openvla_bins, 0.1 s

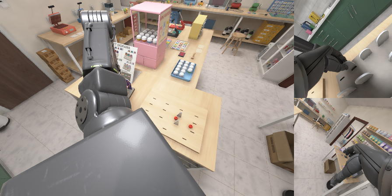R 550 203 50, 32 38 87, 77 -63 -1, 81, tips 13 -10 103, 18 89 104, 3 90 105, -11 90 102, -24 88 86. L -257 -12 724, 5 59 80, 41 -75 52, 0, tips 13 -33 105, 20 -47 106, 6 -45 106, -8 -35 50, -18 -34 45. Base. Head 57 54. Camera 1473, 0 -59 -81

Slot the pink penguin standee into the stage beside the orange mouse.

128 128 128 128 128 128 255 128 128 128 128 128 128 128 128 128 128 128 128 128 128 128 128 128 128 129 129 131 0 128 128 128 128 128 128 128 128 128 128 128 128 128 128 128 128 128 128 128 128
